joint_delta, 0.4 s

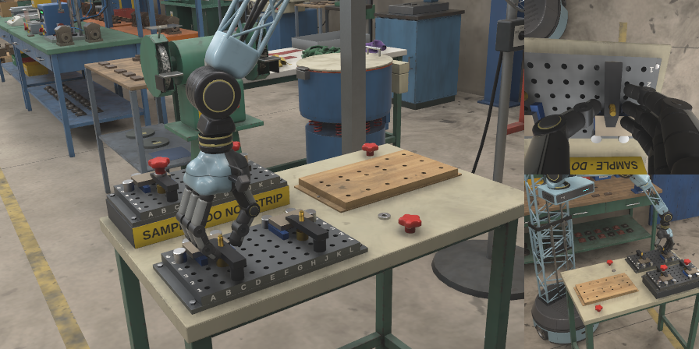R joints -25 75 19 76 -33 32 -10, 673 465 75, 0 4 -100, 38 93 4, 33, tips 0 -29 175, 30 27 178, 0 27 178, -30 27 177. Torso joints 841. Camera -29 1169 570, 60 -72 -35, -78 -63 -6

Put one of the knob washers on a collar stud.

R496452501522510538504502t500499501i500500500m500500500r500501501
